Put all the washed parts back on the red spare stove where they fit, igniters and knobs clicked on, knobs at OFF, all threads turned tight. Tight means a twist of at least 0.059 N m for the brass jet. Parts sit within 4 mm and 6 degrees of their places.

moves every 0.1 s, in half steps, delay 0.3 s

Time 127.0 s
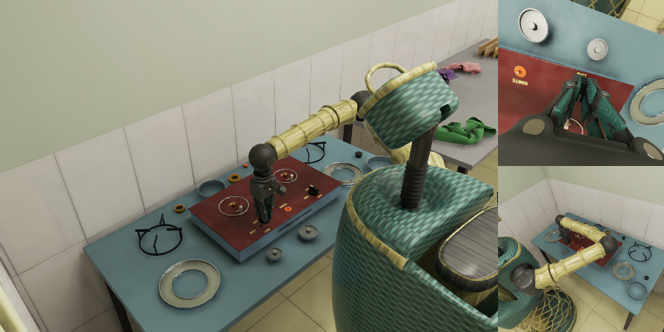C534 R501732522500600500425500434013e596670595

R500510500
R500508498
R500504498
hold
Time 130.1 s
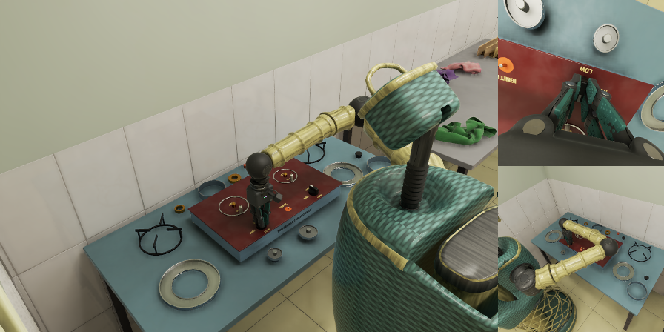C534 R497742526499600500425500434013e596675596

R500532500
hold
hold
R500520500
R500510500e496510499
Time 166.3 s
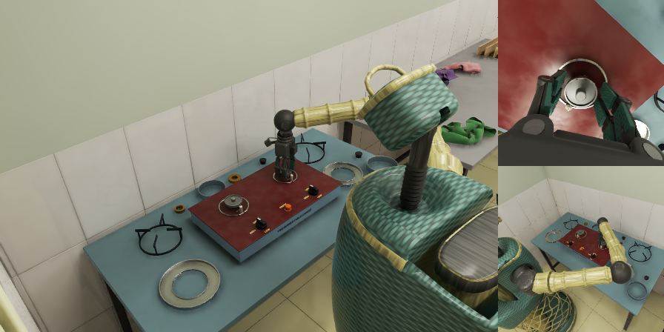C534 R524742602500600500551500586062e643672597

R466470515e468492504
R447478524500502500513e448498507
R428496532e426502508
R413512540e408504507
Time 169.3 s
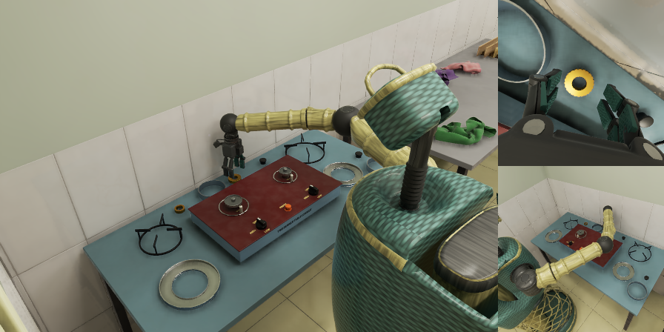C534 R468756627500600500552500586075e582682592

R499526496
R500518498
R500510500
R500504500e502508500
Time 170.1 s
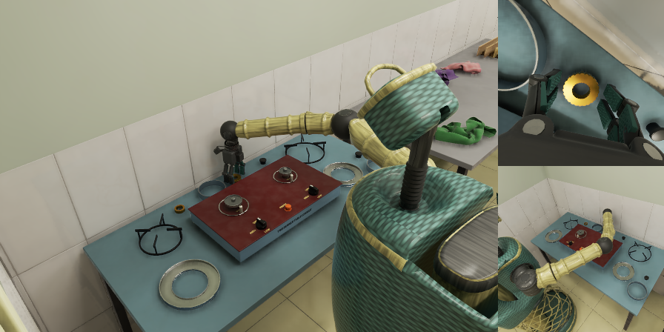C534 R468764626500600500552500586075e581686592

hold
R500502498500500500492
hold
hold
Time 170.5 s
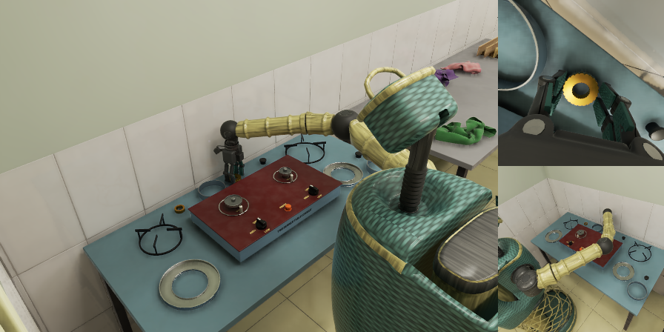C534 R468763626500600500552500586058e581686592

R500496498
R500486498
R500466498
R499446496
R500430482
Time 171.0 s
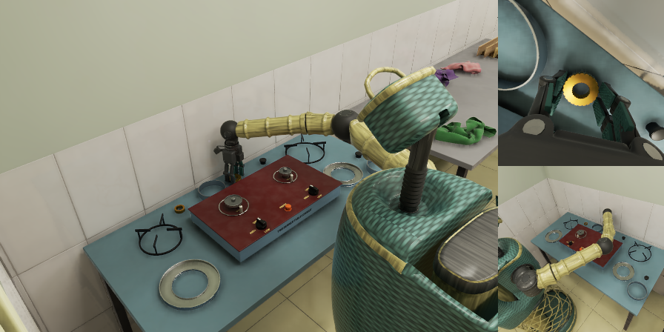C534 R468763626500600500552500586058e581686592

R501426465
R502434443e519462505
R501446421e519470505
R501460403e521476505
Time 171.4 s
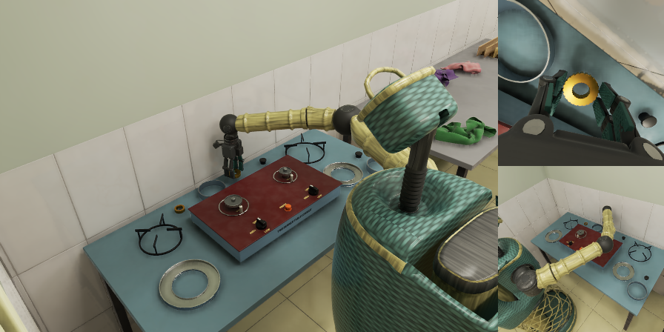C534 R468754625500600500552500586058e583680592

R501468393e519482503
R503468389e510474501
R502470387e506478499
R500468387e500478498
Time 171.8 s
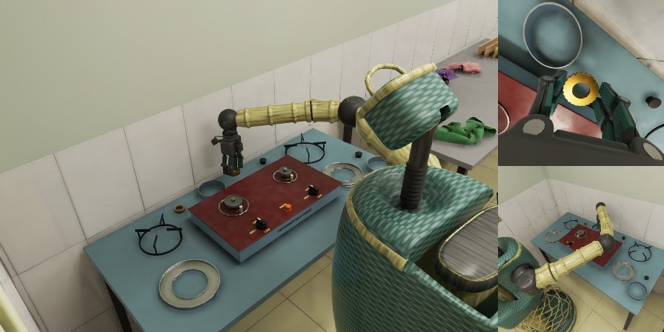C534 R469742609500600500552500586058e587673593

R500468387e495480497
R503472391e493476495
R501474393e487480494
R501482407e485486494
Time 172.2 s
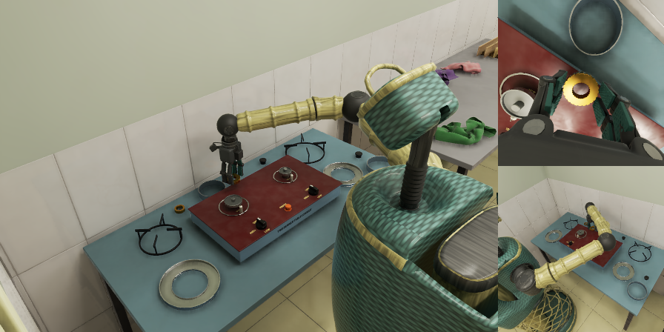C534 R470736585500600500552500586058e589668593

R500494425e483494494
R499504452
R500508474
R500508488
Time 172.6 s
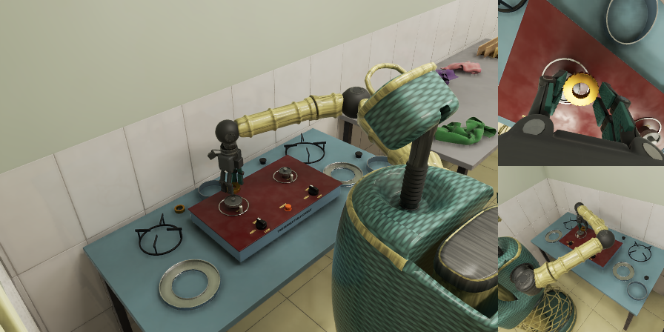C534 R471731563500600500552500586058e587663592

R499506496
R500508498
R500510500
R500508500
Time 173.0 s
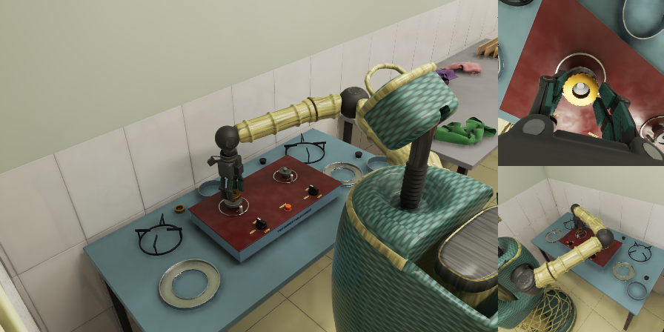C534 R471733556500600500552500586058e586663592

R500506500
hold
R500500498
hold
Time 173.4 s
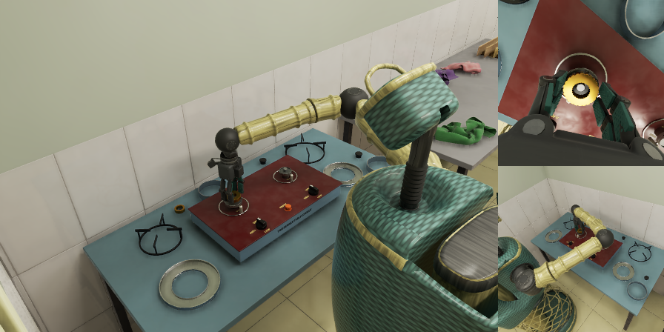C534 R471735556500600500552500586058e585664592

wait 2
R500500498
R500504498
R498508498e496512501
R498508500
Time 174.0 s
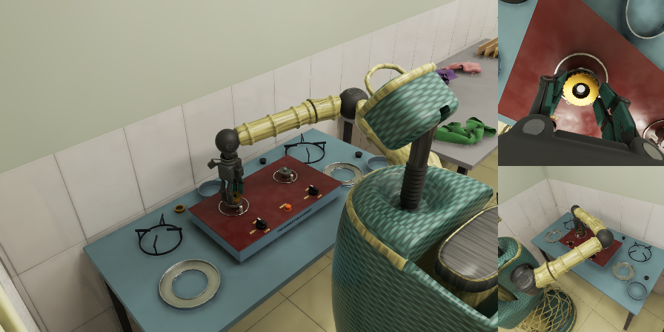C534 R471735556500600500552500586058e585664592

R500508500
R500508500
R500506498
hold
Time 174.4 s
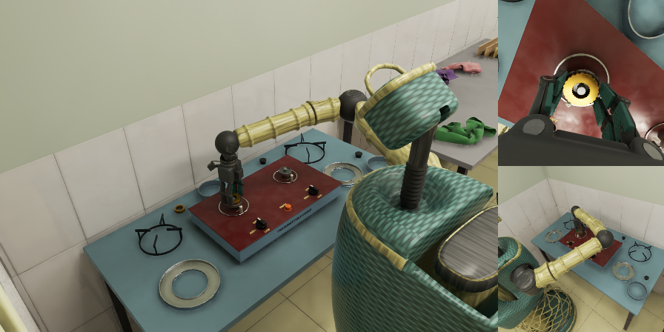C534 R471737556500600500552500586058e585666592

hold
R500504498500500500510
R500502498500500500509
R500500500
hold
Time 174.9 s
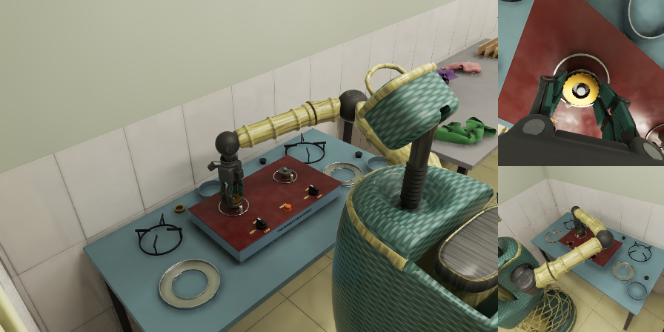C534 R471738556500600500552500586058e585666592

hold
hold
hold
hold
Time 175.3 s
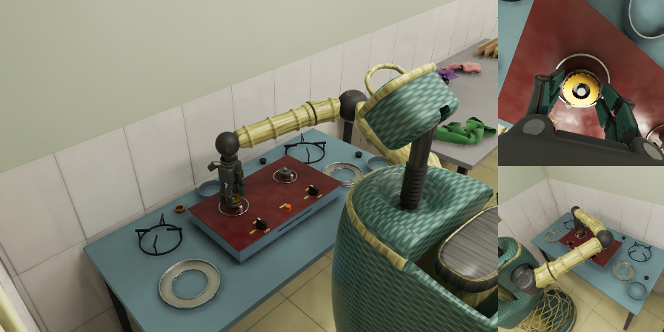C534 R471738556500600500552500586068e585666592

R500492498
R498486500
R490478503
R479474507e485490494
R458478514e466496489
R436492521502500500491e449502483
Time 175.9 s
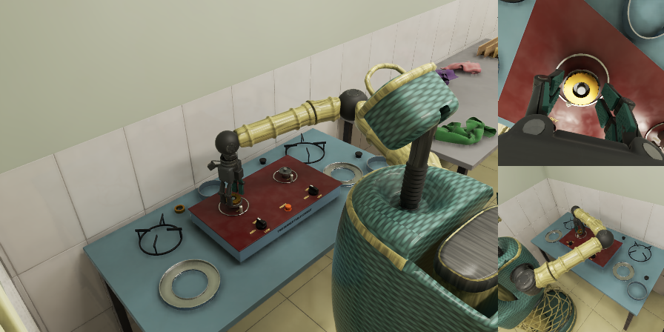C534 R471737556500600500552500586068e585665592

R417510530e428514476
R406524533e421522471
R398532536e412528464
R396534537e409532458
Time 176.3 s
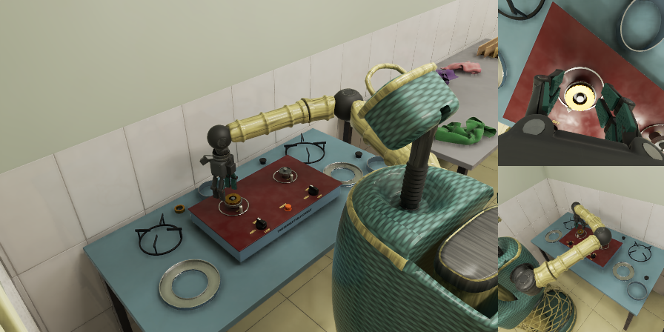C534 R462733559500600500552500586067e578664589

R396534537e409534452
R398534536e403534445
R404536534e405530439
R410538533e408534434
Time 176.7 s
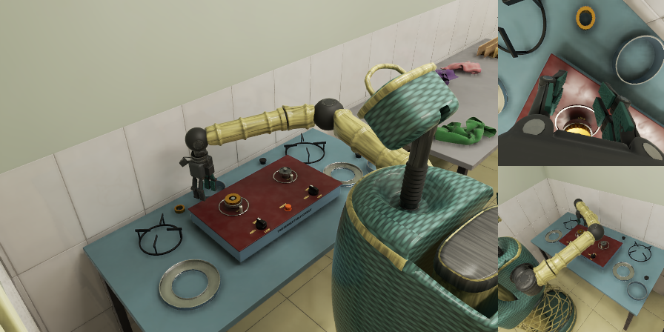C534 R441739566501600500552500586059e559670581

R429542526e425536442
R452548517
R473544512502500502500
R489536508
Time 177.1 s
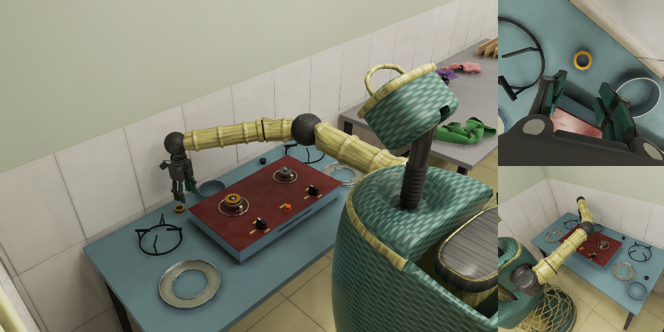C534 R420746573501600499552500586059e539678567

R496524503
R500516500
R500510500
R500506500
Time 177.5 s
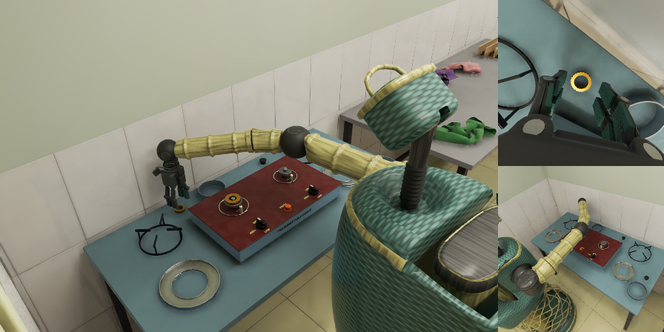C534 R413755576501600500552500586059e531684559

R500504500
hold
hold
R500500500
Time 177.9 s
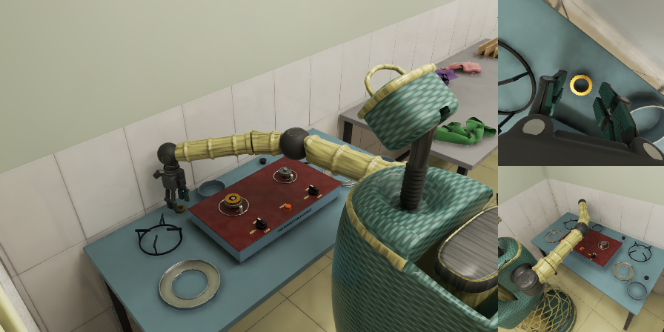C534 R412758576500600500552500586059e531685559

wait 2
R500504500
R500510500
R500518500
R500522500e498520498
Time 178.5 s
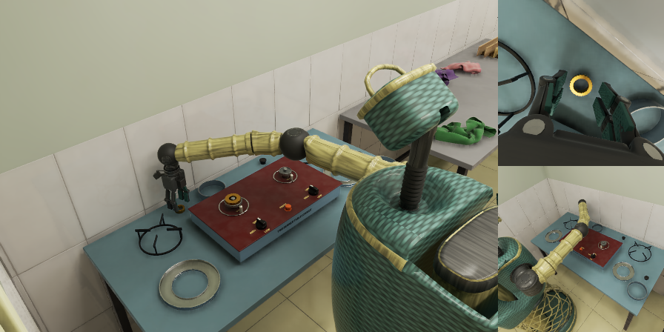C534 R412758576500600500552500586059e531685559

R500518498
R500512498
hold
R500502500
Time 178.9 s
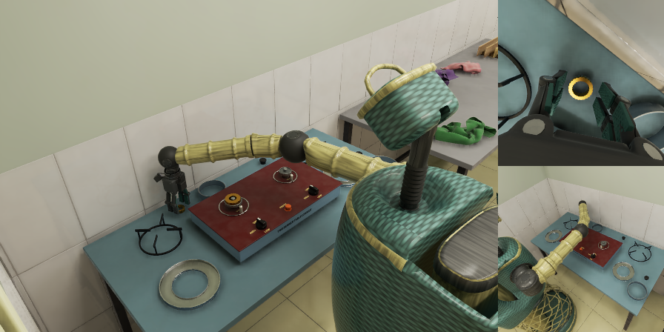C534 R412762576500600500552500586059e530687559

R500500500500500500479
hold
hold
hold
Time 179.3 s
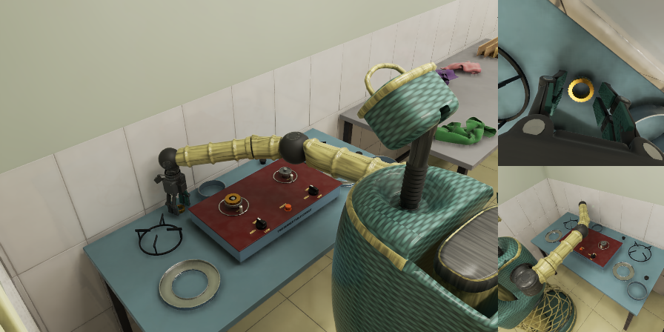C534 R412764576500600500552500586059e530689559

R500498500500500500492
hold
hold
hold
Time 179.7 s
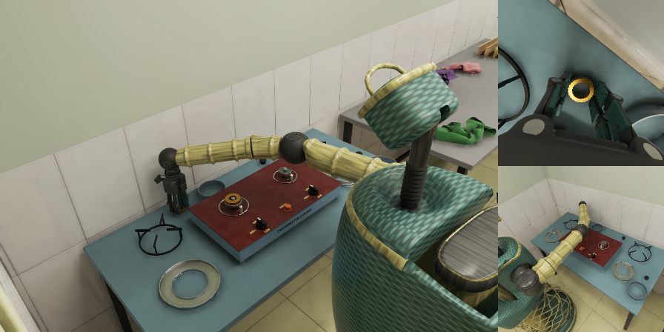C534 R412764576500600500552500586042e530689559

R500492498
R502482498
R504460499
R508442503
R525432507e532462530
R548436510e555466549
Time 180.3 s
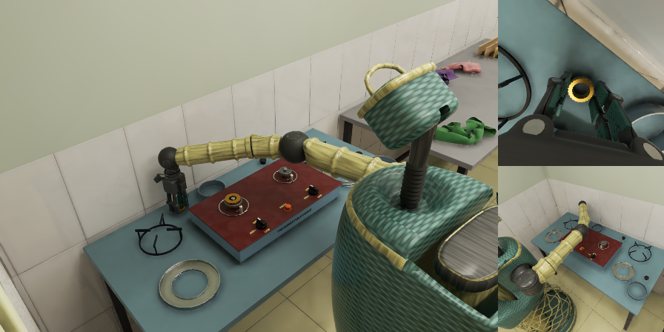C534 R412762576500600500552500586042e530687559

R573450516
R594466521498500500500
R606476524e605474572
R612478525e610482567
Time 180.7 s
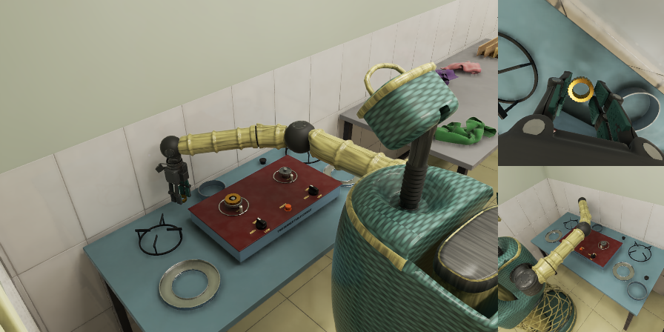C534 R418749577500600501552499586042e537680566

R610480523e609484558
R610480523e606482550
R610480523e609486543
R612480525e608482537
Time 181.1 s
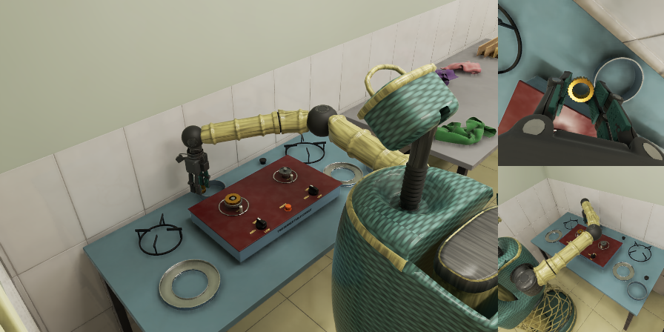C534 R439743582499600501552500586042e559674581

R614480524e614484533
R612480523e607486526
R610480525e610490521
R610482523e605492516
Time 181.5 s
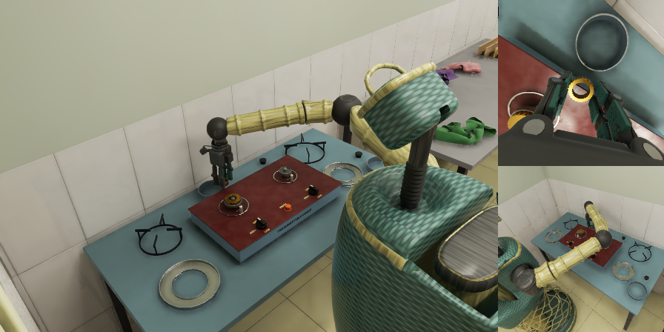C534 R463739588499600501552500586042e583669592

R612480525e611490511
R612480523e608490505
R612480525e611492501
R608482523e609500497
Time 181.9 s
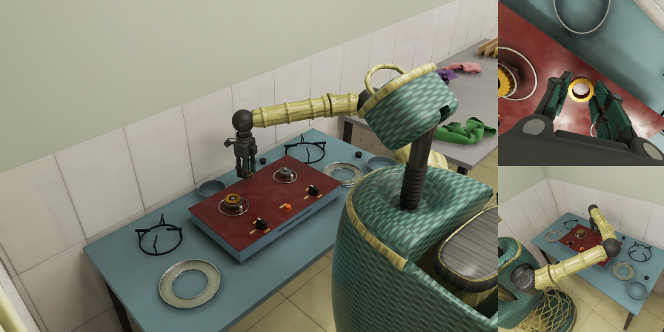C534 R486735593499600500552500586042e607667597

R598486521e594498493
R583496517e578500491
R558506512e553504493
R533514507e528508496
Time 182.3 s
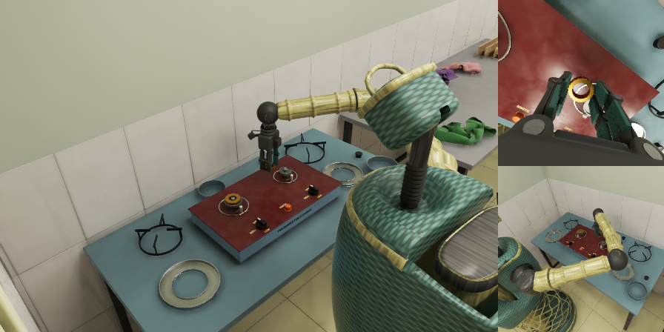C534 R510730599499600500552500586042e631666598

R512514502e512510500
R502510500
R500510498
R500510498
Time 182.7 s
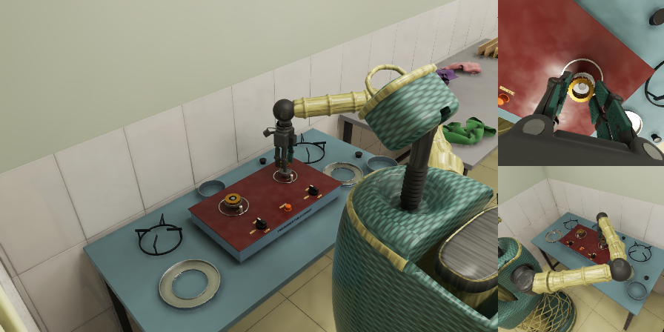C534 R523731602500600500552500586042e643666597

R500506500
R500506500
hold
R500502498
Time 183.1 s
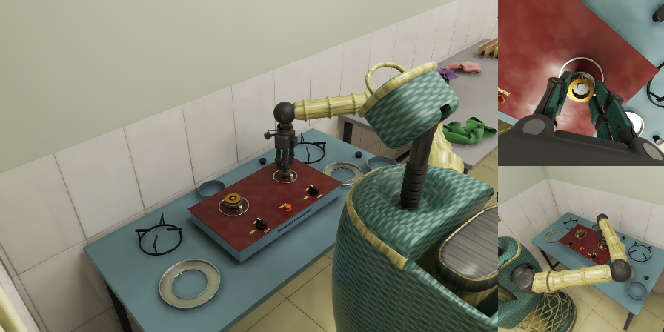C534 R524734602500600500552500586042e644668597

hold
hold
hold
R498500500
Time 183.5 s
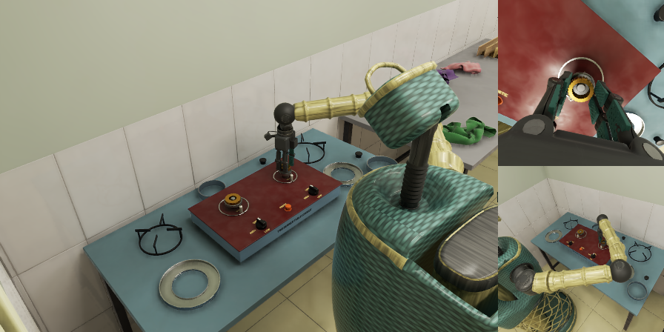C534 R524735602500600500552500586042e644668597

R498504498
R500508498
R500510498
R500510500
R500510500
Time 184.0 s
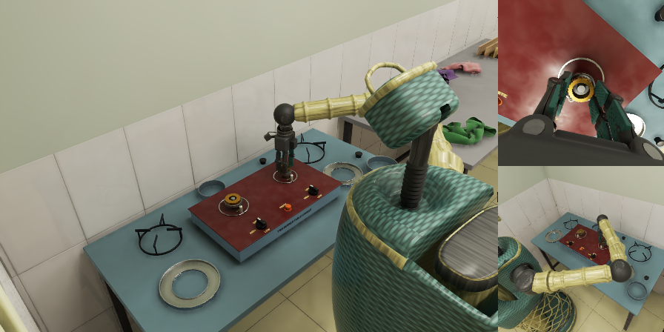C534 R524736602500600500552500586042e643668597

R500508498
hold
hold
R500502500500500500510
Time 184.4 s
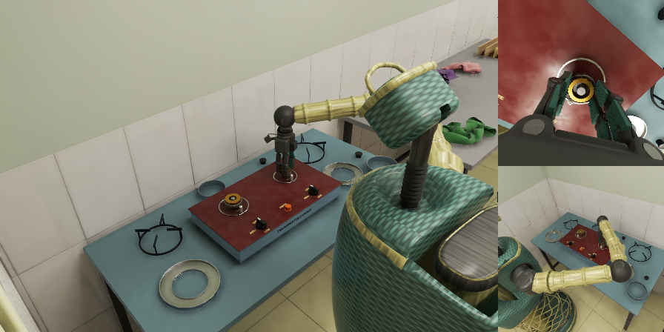C534 R524738602500600500552500586042e643669597

R500500500500500500509
hold
hold
R500498498
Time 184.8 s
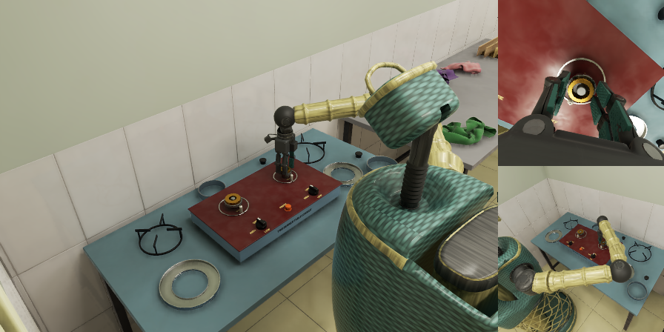C534 R524738602500600500552500586053e643669597

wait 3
R500494498
R500486500
R505474503e504494497
R513466508e514494496
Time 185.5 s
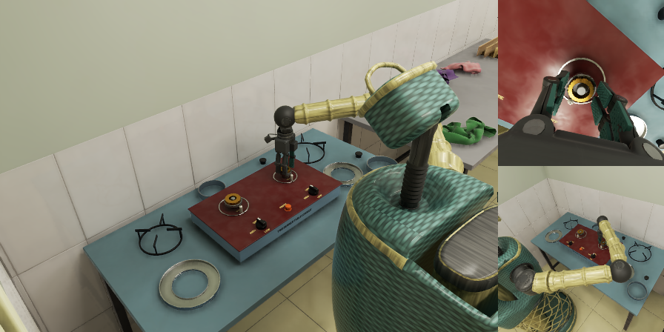C534 R524738602500600500552500586052e644669597

R531468518e529496494
R549474530500500500497e545492490
R569490543e563500485
R584504553e574510482
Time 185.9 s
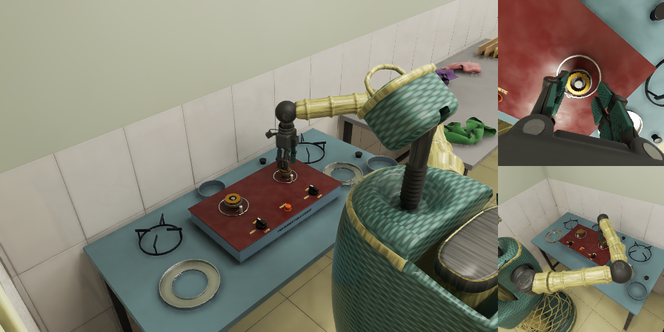C534 R526732604500600500552500586052e645668596

R593514558e576514479
R595520559e574518478
R593520560e569518476
R593518560e567518475
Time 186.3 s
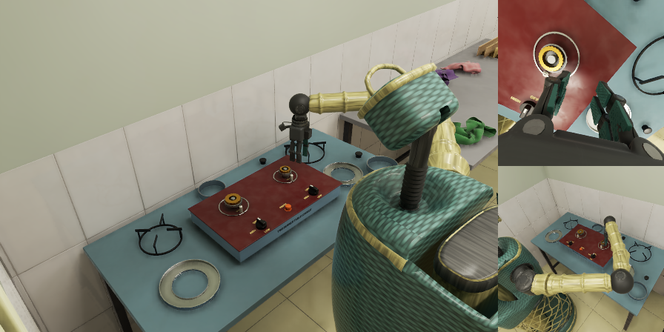C534 R541731614499600500552500586049e658668594

R593518560e559518476
R593518558
R595520559
R595518559
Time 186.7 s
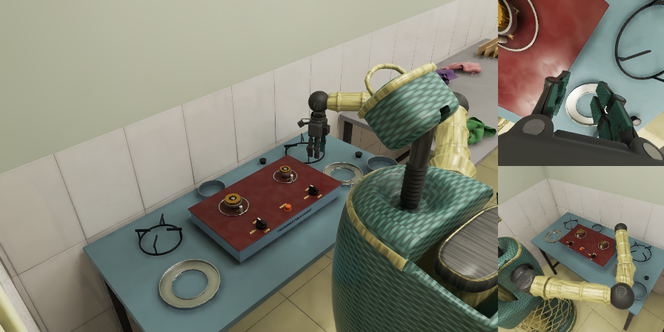C534 R561735627499600500552501586049e674672589

R595518559e545516476
R595518557e543520476
R595520557
R593518558
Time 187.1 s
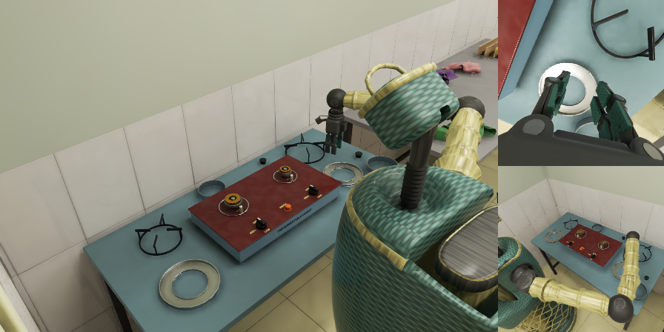C534 R582740641499600500552501586049e686674583

R591520556
R582522551502500498500
R564528542
R547532532
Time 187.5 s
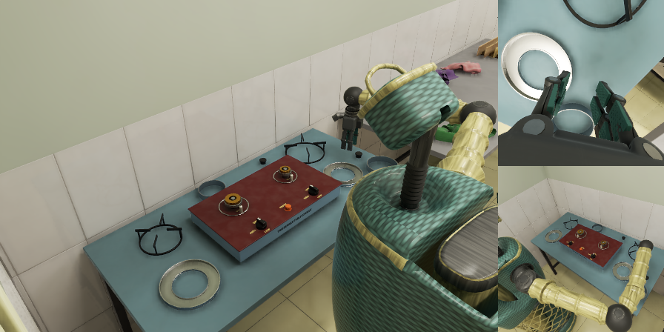C534 R602744654499600499552501586049e694677579

R529532518
R513528506
R502520500e502514500
R498510498e500510500
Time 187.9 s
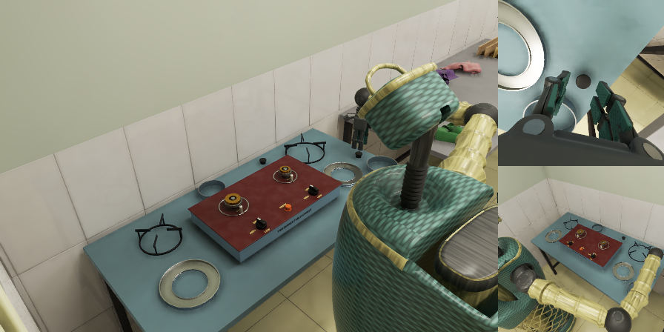C534 R615751663500600500552501586049e697678577

R497506496
R495502497
R495502497
hold
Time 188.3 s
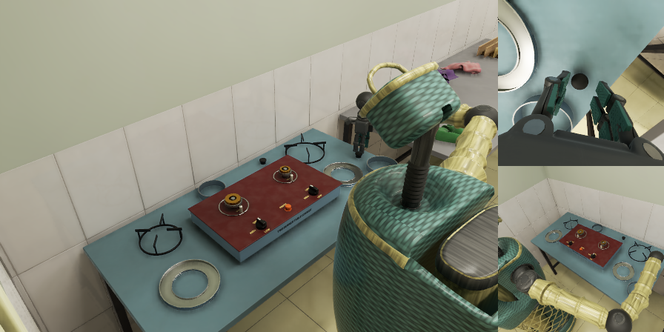C534 R617755664500600500552500586049e697680577

R498500498
hold
hold
R498504498
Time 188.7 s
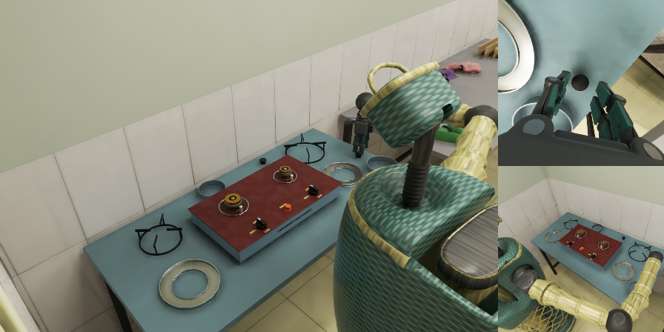C534 R616756664500600500552500586049e697680577

R496512499
R494520499
R496524501
R498520500
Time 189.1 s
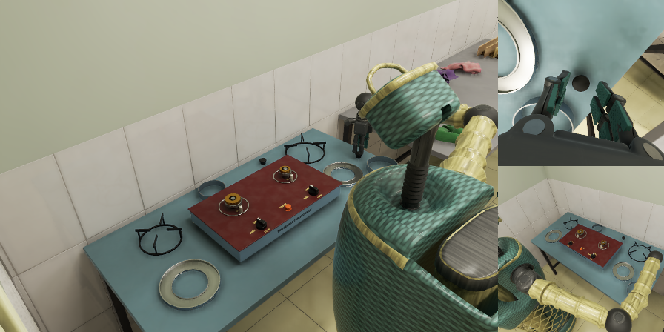C534 R616756664500600500552500586049e697680577

R500512500
R500506500
R500500498
hold
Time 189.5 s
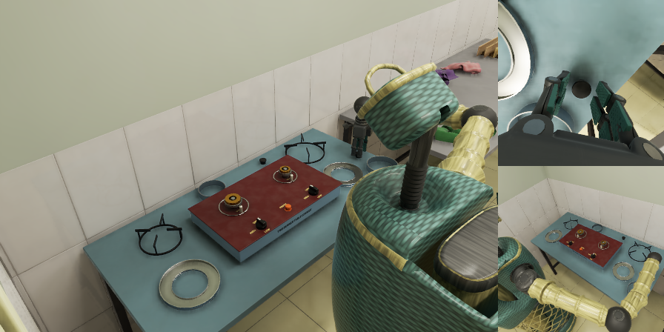C534 R615761664500600500552500586049e696681578

R497498496500500500480
R498498498
hold
hold
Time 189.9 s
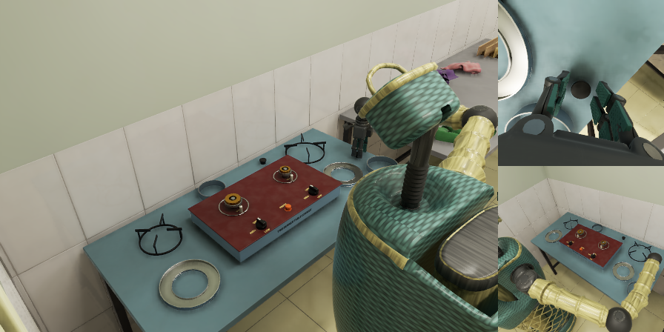C534 R615761664500600500552500586049e696681578

R498498498500500500493
hold
R500498498
R500498498500500500504
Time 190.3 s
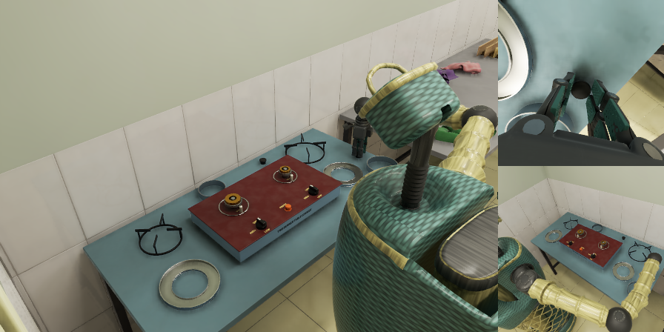C534 R615761664500600500552500586032e696681578

hold
hold
hold
hold
